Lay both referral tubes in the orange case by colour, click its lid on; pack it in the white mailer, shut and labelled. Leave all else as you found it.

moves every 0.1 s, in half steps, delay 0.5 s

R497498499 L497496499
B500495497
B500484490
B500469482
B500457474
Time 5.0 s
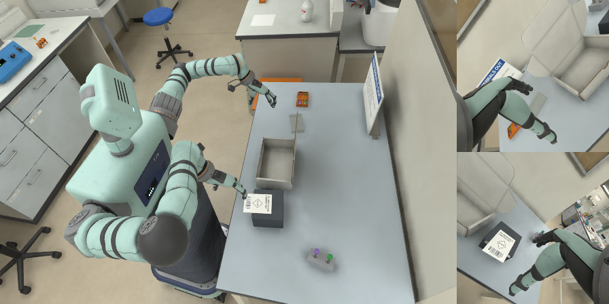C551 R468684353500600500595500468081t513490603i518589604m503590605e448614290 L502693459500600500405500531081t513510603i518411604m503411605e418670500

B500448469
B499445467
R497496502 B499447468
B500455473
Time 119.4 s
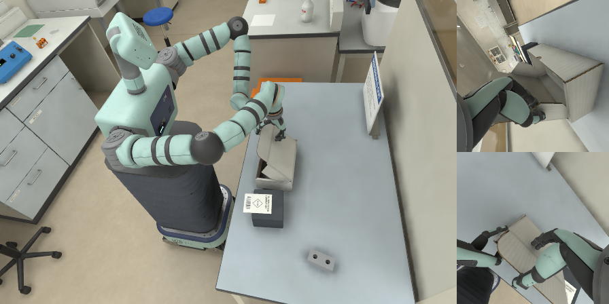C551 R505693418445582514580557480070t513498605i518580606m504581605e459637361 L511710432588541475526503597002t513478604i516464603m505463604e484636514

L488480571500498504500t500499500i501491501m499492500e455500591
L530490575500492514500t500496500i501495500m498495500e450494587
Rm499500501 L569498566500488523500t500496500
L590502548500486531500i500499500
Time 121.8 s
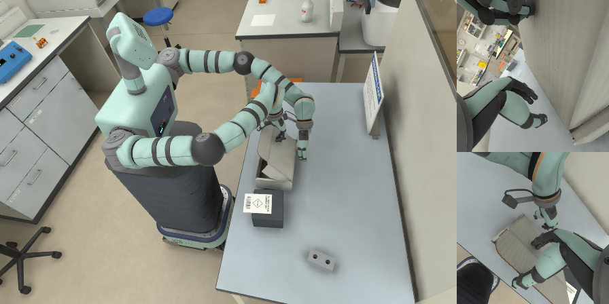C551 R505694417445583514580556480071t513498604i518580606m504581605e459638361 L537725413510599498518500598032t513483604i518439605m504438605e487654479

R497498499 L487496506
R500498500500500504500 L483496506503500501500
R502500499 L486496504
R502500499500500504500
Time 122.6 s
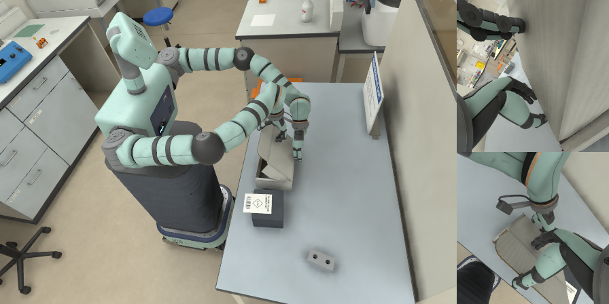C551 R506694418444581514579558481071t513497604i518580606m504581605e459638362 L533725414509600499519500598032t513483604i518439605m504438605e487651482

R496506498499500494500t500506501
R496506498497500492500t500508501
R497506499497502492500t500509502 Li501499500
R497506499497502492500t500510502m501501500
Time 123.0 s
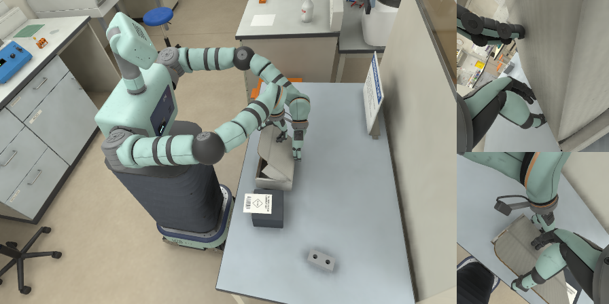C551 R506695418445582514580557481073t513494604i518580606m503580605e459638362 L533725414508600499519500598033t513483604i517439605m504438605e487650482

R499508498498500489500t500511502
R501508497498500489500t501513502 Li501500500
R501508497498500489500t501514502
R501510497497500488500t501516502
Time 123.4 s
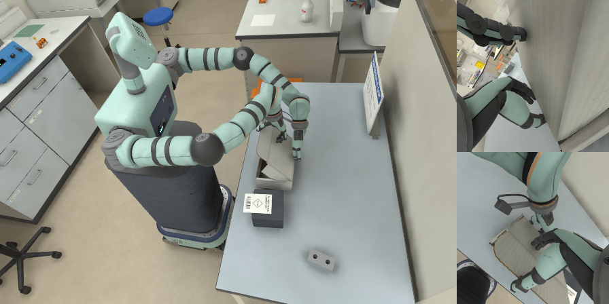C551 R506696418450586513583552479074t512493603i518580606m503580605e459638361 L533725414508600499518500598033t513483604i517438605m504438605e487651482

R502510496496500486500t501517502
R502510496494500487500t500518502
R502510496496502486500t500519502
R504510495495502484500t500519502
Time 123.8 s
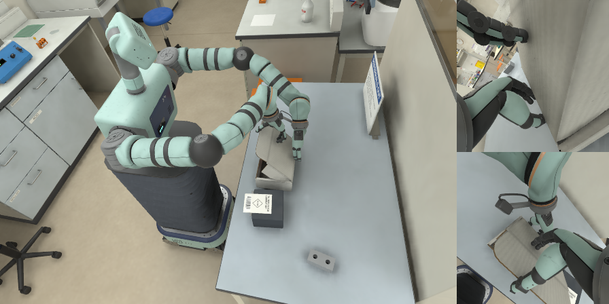C551 R505697418455589512586546479076t512492603i518580606m504581605e458638359 L533725414509600499518500598033t513483604i518438605m504438605e487651482

R504512495496500486500t500520502 Li502501500
R502510496497500488500t499521502
Rt499522502
R504508495t499522502
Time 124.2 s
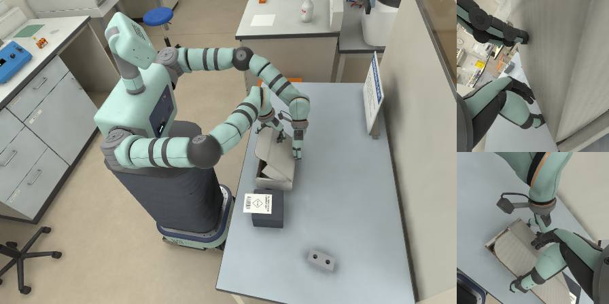C551 R505698418464593509590537478075t513493603i518581606m504581605e458637358 L533725414509600499518500598033t512483604i517438605m504438605e487651482

Rt499523502m499499501 Lt501499501
Rt499524502i499499500 Li503502500
R504508495499500498500t499525502m499498501
R498508497497500492500 Lt502499500
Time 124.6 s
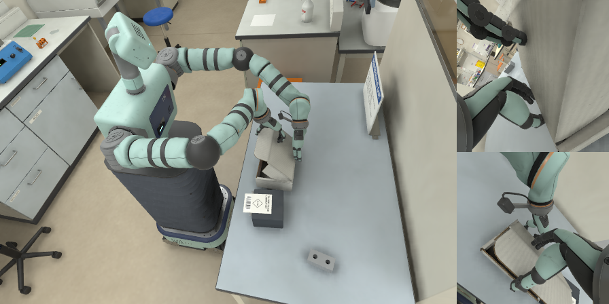C551 R505698418473596507593528477075t513494604i518581605m504582605e457636357 L533725414509600499518500598033t512483604i517438605m504438605e487651481

R493508497495502484500t500526502
R489508497495502480500t500526501i500499500m500497500
R487510498494500478500t500525501
R487512498494500478500t499512501i500496501m500498500
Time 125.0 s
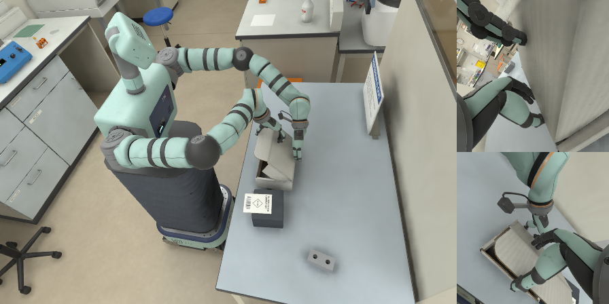C551 R505698418474596507594527477075t513494604i518581605m503582605e457636357 L533725414509600499518500598033t512483605i517438605m504438605e487651481

R490512499495500477500t499505500i500493501 Lt500501499
R490514499494500475500t499502500 Li501502500
R490514499494502475500t500501500m500496500
R493516500492502476500t500501501i500496501m500499500 Lt499500500
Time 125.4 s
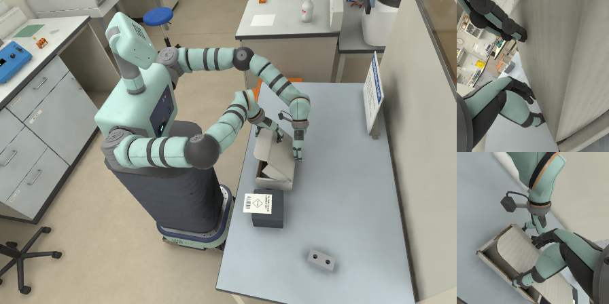C551 R504699418486599504596514476071t513500605i518583605m503584605e457634356 L533725414508600499518500598032t513482605i518438605m504438605e487651482

R494518499492500476500i500499501
R496522498495500477500t500502500m500502500
R501526497495500477500 Li500501500
R508534497494500478500t500508501i499494501m500499500
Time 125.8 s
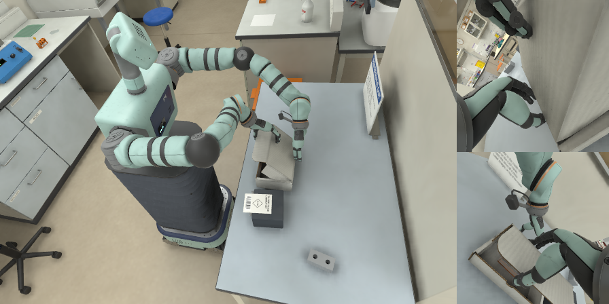C551 R502702419504600499597496476069t513500604i518581605m503582605e457634357 L533725414508600499518500598032t513483604i519439605m504438605e488651482

R514540496496500482500
R517542494
R519540493500500504500i500491501
R516534492501500513500 Li502501500
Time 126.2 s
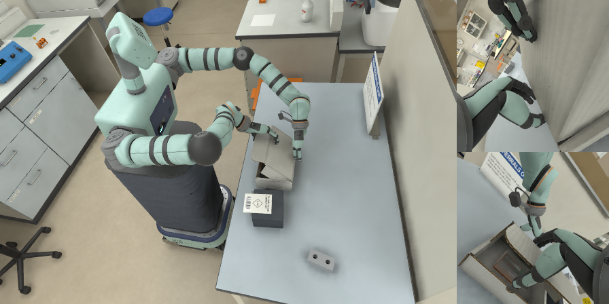C551 R502706418524597494594475476073t513497604i518582605m503583605e459637361 L533725414509600499518500598032t513483604i518439605m504438605e487651482

R510526494505502520500 Lt501501500
R505522497506502525500
R501522497506500525500
R501524497507500526500t501510502i500482505m500487503
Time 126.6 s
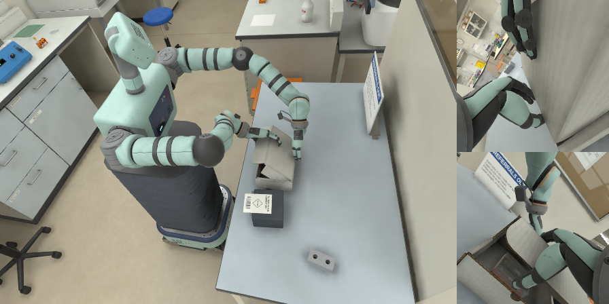C551 R505712418534594492591465478080t512496604i517589603m503590604e460643363 L533725414509600499518500598032t512483604i517439605m504438605e487651481

R502526496506500529500t501511501 Lt501500500
R501526497506500529500t500513501i500479505m501484503
R501522497506502525500i500479505
R497518499505502520500t500507501i500482504m501487503
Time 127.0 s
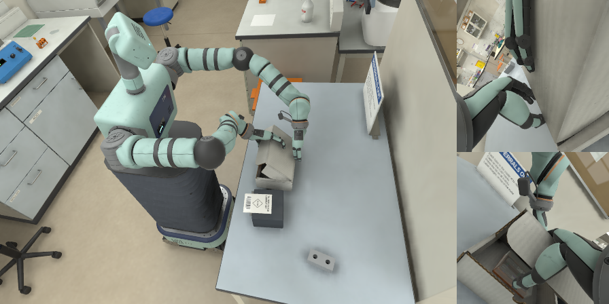C551 R506714418527596494593472477081t512497604i517594601m503595602e460643361 L533725414509600499518500598032t512483604i517439605m504438605e487651482

R497512499504500514500t500505501i500487503
Ri500494501m500496501
Rt500507501
hold
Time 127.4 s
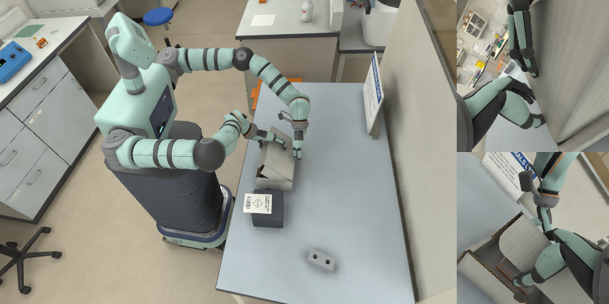C551 R507716417518598496596482477079t513500605i517591602m503592603e459643360 L533725414508600499518500598032t513483604i518439605m504438605e487651482

Ri500492501m500496501 Li501500499
R497498499500500500500m500495501
Rt500510500i500491501 Li501500500
Rt500507501i500494502m500497501
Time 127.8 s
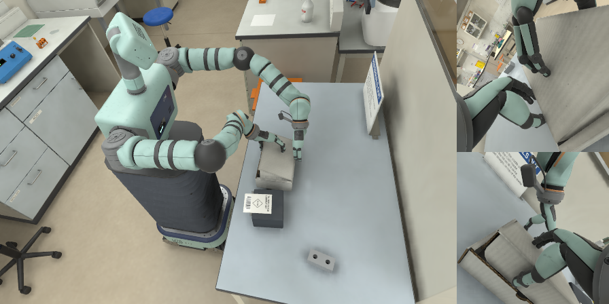C551 R507717417513599497596487476073t513499605i517583605m503585604e459644360 L533725414508600499518500598032t513483604i518439605m504438605e488651482

hold
R497498499500500500500 Li501500500
hold
hold
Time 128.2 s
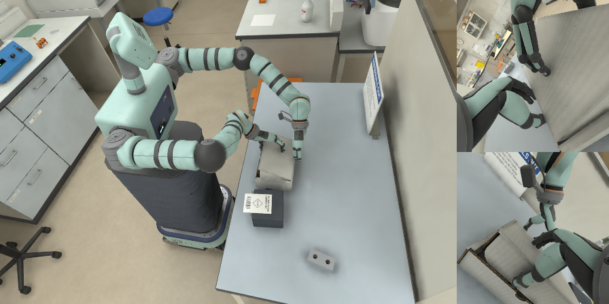C551 R507717417513599497596486476071t513499605i518582605m503584605e459644360 L533725414508600499518500598032t513483604i518439605m504438605e488651482

Li500499500
Rt500505500i500496500m500499500
R497504499502500511500t500502500i500499500
R497510499504500518500t500499500i500501500m500501500
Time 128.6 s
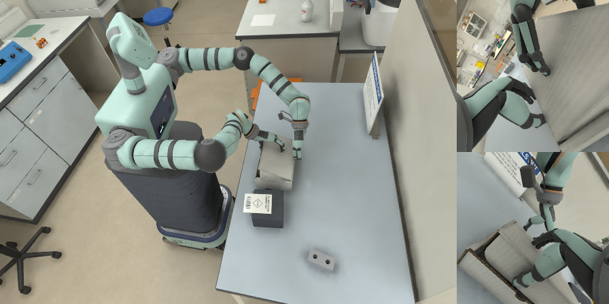C551 R507717417514599497596486476071t513499605i518582606m503583605e459644360 L533725414508600499518500598032t513483604i518439605m504438605e487650482

R499510498505500520500t500499500m500501500
R501508497506500517500t500499501i500501501m500501501 Li500500501
R499508498505500516500t500499500i500503500m500502501
R499508498503500517500t500499500m500502501
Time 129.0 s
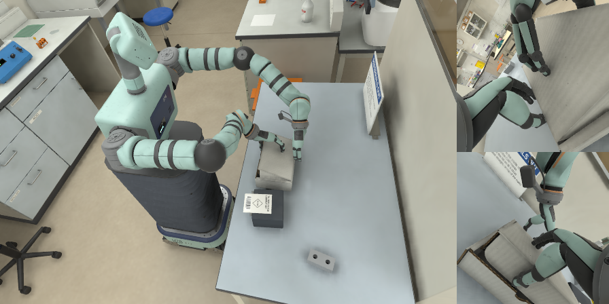C551 R507717417513599497596487476072t513499605i518582605m503584605e459644360 L533725414508600499518500598033t513483604i518438605m504438605e487650482

R499508498503500517500m500503501
R497508499504500514500
R497508499504500514500
R497506499504500514500m500503500 Li501501499
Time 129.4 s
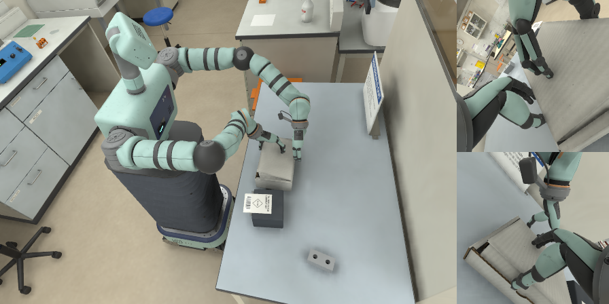C551 R507718417501600500597499476077t513495605i518584606m503586605e459644359 L533725414508600499518500598033t513483604i518438606m504438605e487651482

R497506499505500511500
R497506499505500511500m500503500
hold
Rm500502501
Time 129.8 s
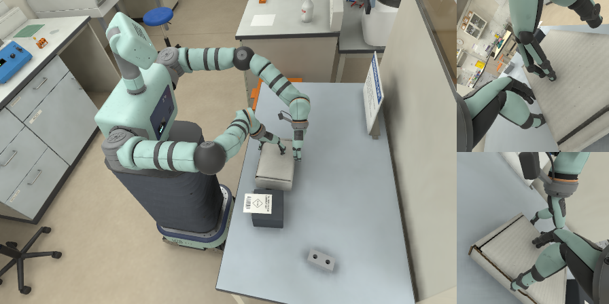C551 R506719417491600502597509476079t513495605i518586605m503586605e459645359 L533725414508600499518500598033t513483604i517438606m504438605e488651482

hold
hold
R494492499500500504500 L510486496
R494472499 L522470494
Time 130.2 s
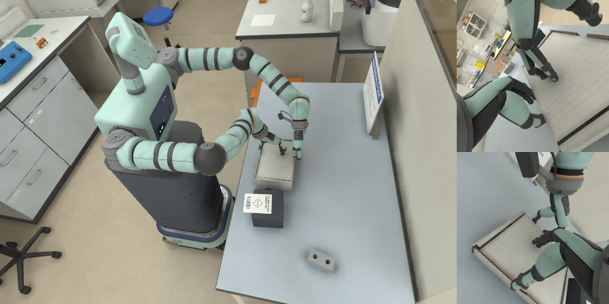C551 R506719417485599504596516476080t513495605i518586605m503588605e459646358 L533725414508600499518500598032t513483604i518439605m504438605e488651482

R497452499t500499500m500499501 L519444493
R497442499t500498500m500498500 L508426497
R496448500i500501500m500497500 L500430500i499500500
R496460500t500498500 L496448500
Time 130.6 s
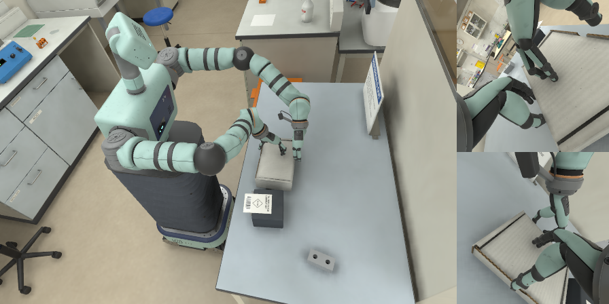C551 R506719417485599504596516476080t513495605i518586605m503588605e459646358 L533725414508600499518500598032t513483604i518439605m504438605e487651482

R498478501 L496472500
R500492500 L498490501
hold
hold
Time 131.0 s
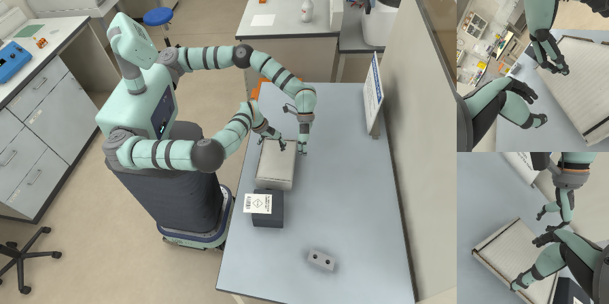C551 R506709417483598504596517476081t513493604i518586605m503588606e458640357 L537713413508600499519500598032t513483604i518439605m504438605e487646479

B499499499
B493493494
B482483484
B472475475
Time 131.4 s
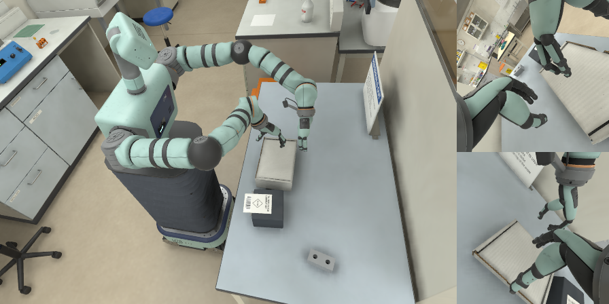C551 R506706417483598504596518476081t513492604i518587605m503587606e458637357 L537708413508600499519500598032t513483604i517439605m504438605e487642480

B469471472
B472474475
B482482484
L510506513498500501500
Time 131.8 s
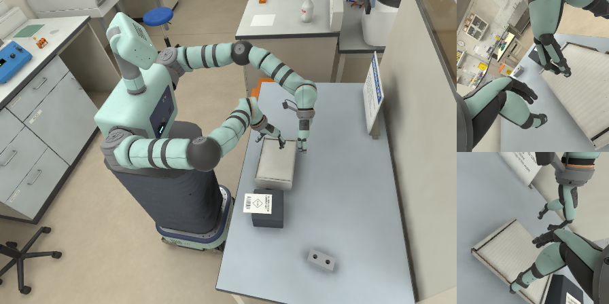C551 R504706415482598504595518475081t513492604i518587605m503587606e455637355 L535709410508600498520500598032t513483604i517439605m504438605e486642478

L518510515
hold
hold
hold
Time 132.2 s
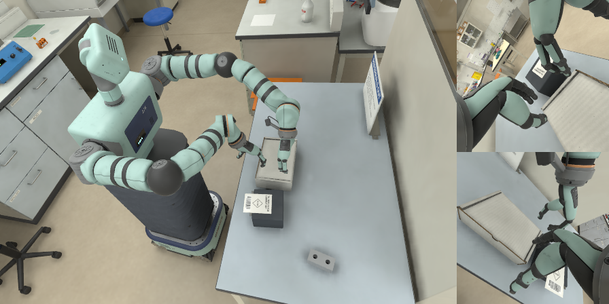C551 R484705395484599507593517468081t513492604i518587605m503587606e434636342 L514707387509600499528499596032t513483604i517439605m504438605e473642462

hold
hold
hold
hold
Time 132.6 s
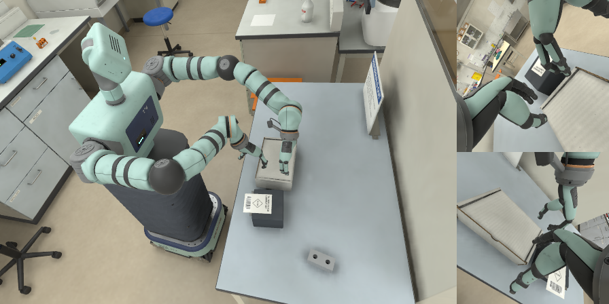C551 R487707397483598506593518467081t513492604i518587605m503587606e432637341 L518709389508600497528500596032t513483604i517439605m504438605e472643460

hold
R493496497496492500500t500504500i500496500m500497499 L503488524503500501500t500505500i500495500m500495500
R488498496491484501500t500509500i500490500m500491499 L509480549504498500500t500511500i500489500m500489500
R486500497487476501500t500511501i500488500m500489500 L516476572507498500500t500516500i500484500m500484500
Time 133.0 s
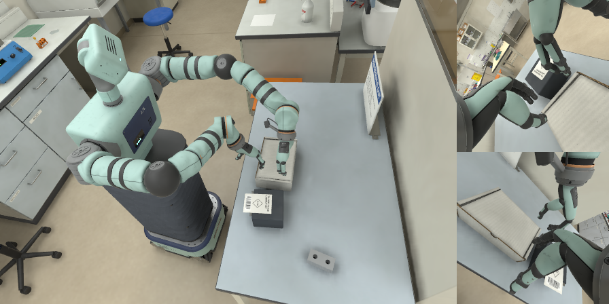C551 R485705395484598506593517467081t513492604i518587605m503587606e431637340 L515708388509600498528500596032t513483604i517439605m504438605e472643460

R488500496484472501500t500510500i500489500m500488500 L525472590510498501500t500518500i500483500m500482500
R487502494482470502500t500507499i500488500m500488500 L529472600512498500500t500514500i500484500m500484500
R484502493480468503500t500508499i500488500m500488500 L530472601513498502500t500511500
R483500492480468503500t500510500i500488500m500488500 L529470597513498502500
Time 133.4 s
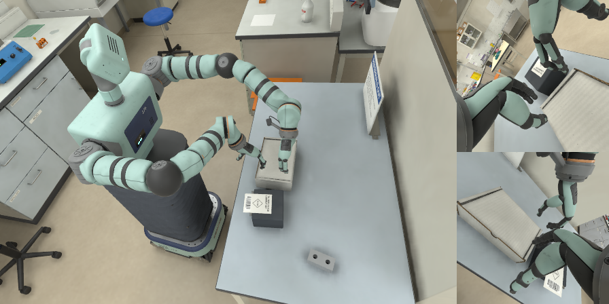C551 R485706395483598503594517471079t513493604i518584605m503585605e431637340 L517707391508600499528499596036t513485604i517437605m504436605e472642461

R483500492482468504500t500511500i500495500m500490500 L527470589510498501500
R485502491482468504500t500511500i500495500m500495500 L519476573507498500500
R485502491480468503500t500501500m500499500 L513484551507498500500
R482502490482468502500t500509498i500490498m500496499 L504490526
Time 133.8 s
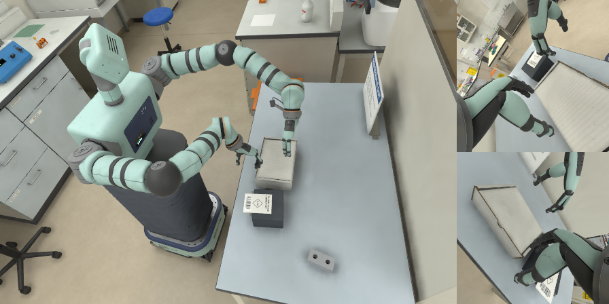C551 R482707394483598487598516490052t513505605i518569605m504571605e431637339 L523702412508599506526492596076t513504604i518415605m503416606e473636472

R482502490483468503500t500502500i500499500m500498500 L499494506
R482502490482468504500t500509498i500495499m500497499
R480502491482468504500t500499501i500503501m500500501
R482502490482468504500t500499500
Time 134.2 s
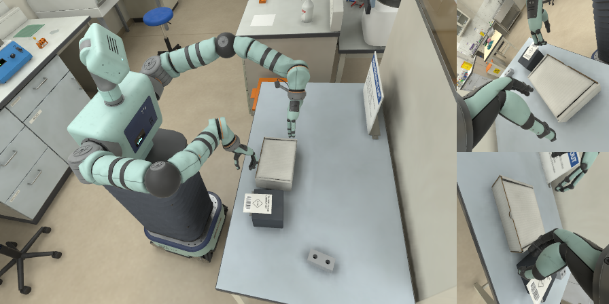C551 R479707391486594468597519512031t513517605i517561605m504560605e431637339 L530697430507599513525486596081t513508604i518413605m503413605e473633480

R482502490482468504500
R482502490480470503500t500499500i500502500
R481502488480470503500
R481502488482468504500
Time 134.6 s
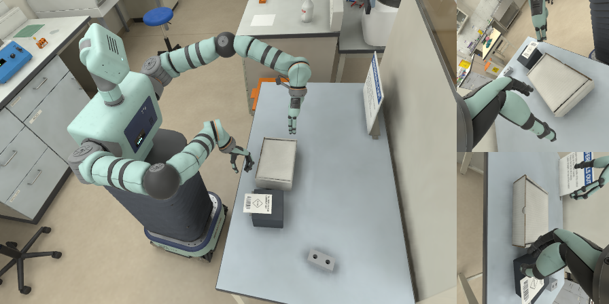C551 R475708388495587451590525535021t513523604i517555605m504558605e430637337 L530696432507599514524485596081t513508604i518413605m503413605e473633481

R481502488482468504500
R481502488482468504500
R482502490482468504500
R483502487480470505500
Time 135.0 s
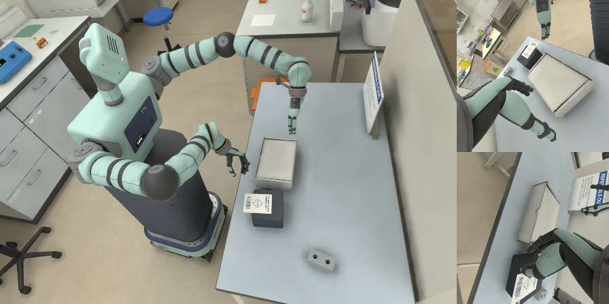C551 R472709386506579439579534551026t513520604i518558605m504558606e429637336 L530696432507599514524485596081t513508604i518413605m503413605e473633481

R482502485479470504500
R483502487480468503500
R483502487482468504500
R484504486482470504500
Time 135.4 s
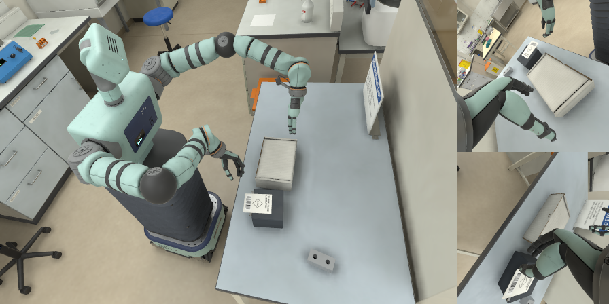C551 R470710383518571432565543563026t513520604i518559605m504558606e429637335 L530696432507599514524485596081t513508604i518413605m503413605e473633481

R486504485480470503500
R488502484480468503500
R488502484480468505500
R489504483479470504500
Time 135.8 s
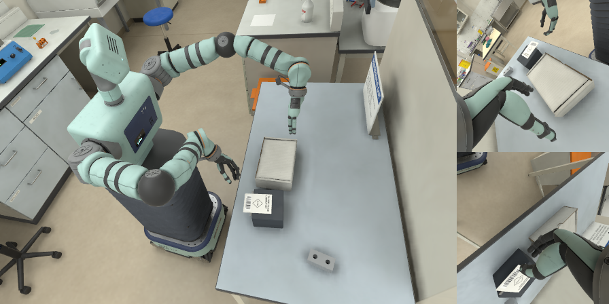C551 R467711381534561428547555569026t513520604i518559605m504558606e428636333 L530696432507599514524485596081t513508604i518413605m503413605e473633481

R491504485480470503500
R492504484480470503500
R494504483480470503500
R497504483479470504500
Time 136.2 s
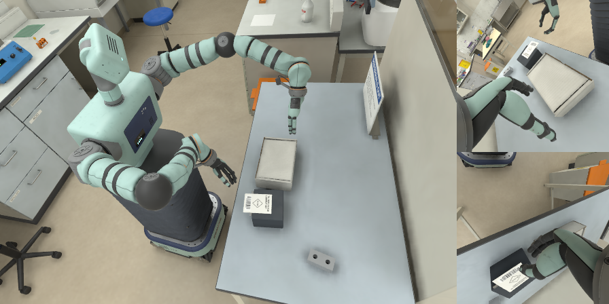C551 R465712377549551430528567569026t513520604i518559605m504558606e426637330 L530696432507599514524485596081t513508604i518413605m503413605e473633481

R498504482479468504500
R500506481480468503500
R503506482479470501500
R503506482478470502500
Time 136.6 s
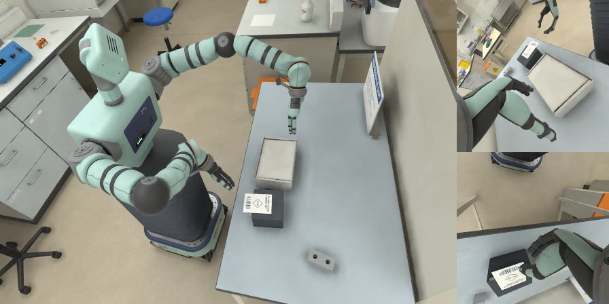C551 R464713374564542436511577562026t513520604i518559605m504558606e425637328 L530696432507599514524485596081t513508604i518413605m503413605e473633481

R503506482479470504500
R506506482480470503500
R507506481480470503500
R509508480479470504500
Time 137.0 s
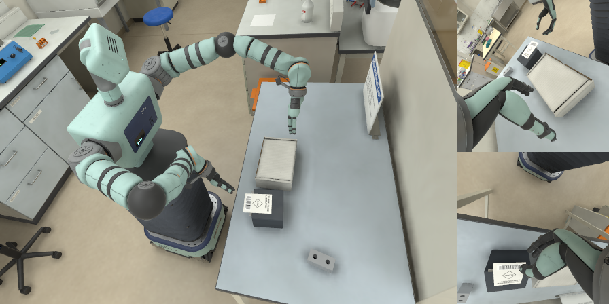C551 R464714370578535447495587550026t513520604i518559605m504558606e423637325 L530696432507599514524485596081t513508604i518413605m503413605e473633481

R509506480478470502500
R510506482479470501500
R511506484482472502500e495488496
R508504486485478502500e498490501
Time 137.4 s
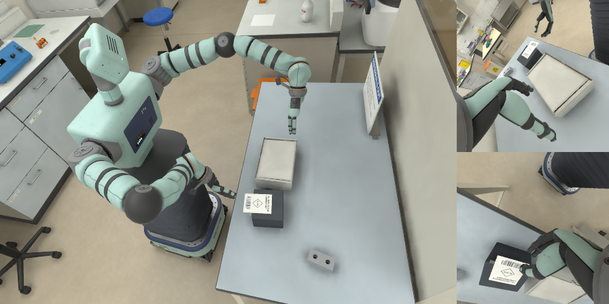C551 R466716367588529462483593533026t513520604i518559605m504558606e421637322 L530696432507599514524485596081t513508604i518413605m503413605e473633481

R504502491489484502500
R502500496
R499498498498498501500
hold
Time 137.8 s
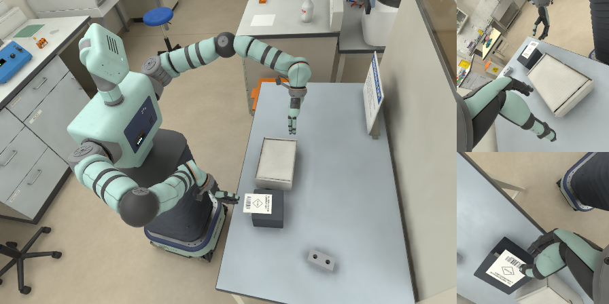C551 R469718363594526479476596513026t513520604i518559605m504558606e419636320 L530696432507599514524485596081t513508604i518413605m503413605e473633481

hold
R513500499t500502500i500498500m500496499
R527504495t500504500i500495500m500494499
R529506494499502498500t500504500m500494500
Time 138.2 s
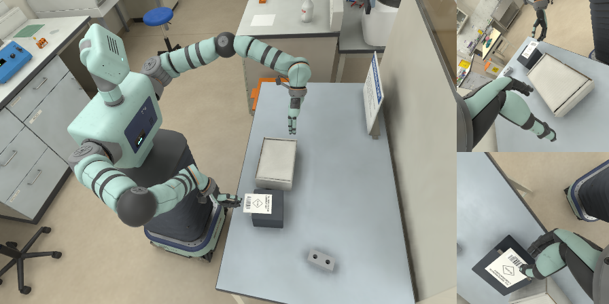C551 R471719361596526487474597504026t513520604i518559605m504558606e418634320 L530696432507599514524485596081t513508604i518413605m503413605e473633481

R524504497t500504500i500495500m500495500
R513500499t500503500i500495500m500496500
Rt500503500i500495500m500495500
Rt500503500i500495500m500495500
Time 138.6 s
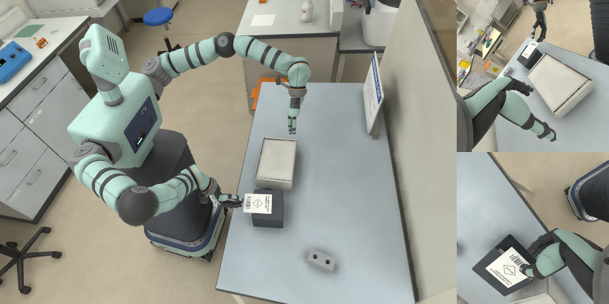C551 R473720361596526487474596504024t513521604i518558605m504557605e419634321 L530696432507599514524485596081t513508604i518413605m503413605e473633481

Rt500504500i500495500m500495500
Rt500504500i500495500m500495500
Rt500504500i500495500m500495500
Rt499504500i500495500
